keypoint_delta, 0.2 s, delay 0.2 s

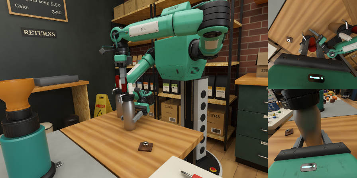R -42 269 682, -53 25 -81, -84 0 55, 60. L -54 84 709, -1 100 1, 15 -1 99, 27. Base. Camera 323, -1 18 98, 100 6 0

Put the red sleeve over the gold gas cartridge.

R500500500491500506510500494 L499502500504500510500500487 B500500500
